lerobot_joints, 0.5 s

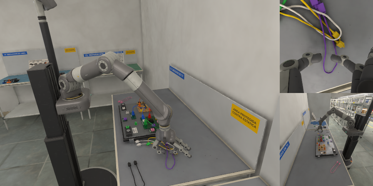R joints 43 62 7 75 -17 46 -24, 594 -410 29, 8 0 -100, 91 -41 7, 22, tips 0 -24 157, 30 125 157, 0 22 160, -30 124 157. Torso joints 881. Base. Camera 302 -1188 739, 18 92 -36, 98 -21 -6
{"j1.pos": 43.5, "j2.pos": 62.0, "j3.pos": 7.5, "j4.pos": 75.4, "j5.pos": -17.5, "j6.pos": 45.8, "j7.pos": -23.6, "grip.pos": 15, "thumb_x.pos": 0.0, "thumb_y.pos": -23.8, "thumb_z.pos": 157.4, "index_x.pos": 30.3, "index_y.pos": 124.5, "index_z.pos": 157.2, "middle_x.pos": 0.0, "middle_y.pos": 21.7, "middle_z.pos": 160.1, "ring_x.pos": -30.3, "ring_y.pos": 124.5, "ring_z.pos": 156.8, "t1.pos": 881.4, "forward.pos": 0.0, "left.pos": 0.0, "turn_left.pos": 0.0}

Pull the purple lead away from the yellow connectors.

{"j1.pos": 43.2, "j2.pos": 64.5, "j3.pos": 7.2, "j4.pos": 74.2, "j5.pos": -17.0, "j6.pos": 44.2, "j7.pos": -22.9, "grip.pos": 15, "thumb_x.pos": 0.0, "thumb_y.pos": -24.1, "thumb_z.pos": 157.6, "index_x.pos": 30.3, "index_y.pos": 124.3, "index_z.pos": 157.6, "middle_x.pos": 0.0, "middle_y.pos": 21.6, "middle_z.pos": 160.2, "ring_x.pos": -30.3, "ring_y.pos": 124.4, "ring_z.pos": 156.9, "t1.pos": 881.5, "forward.pos": 0.0, "left.pos": 0.0, "turn_left.pos": 0.0}
